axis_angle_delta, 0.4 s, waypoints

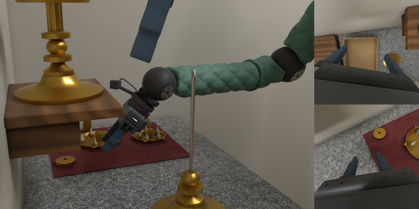R 821 -343 849, 67 -4 -75, -7 -100 -1, 53. L 804 141 1154, 35 5 -93, -19 -97 -13, 110. Base. Camera 876 545 1205, -20 -94 -27, -98 21 0

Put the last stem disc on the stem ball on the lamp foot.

right position: 11.4 -7.6 -2.4; rotation: -0.04 0.00 -1.00 12.3
left position: -0.1 0.0 0.0; rotation: 0.04 -1.00 -0.04 0.1
base: 0.0 0.0 0.0
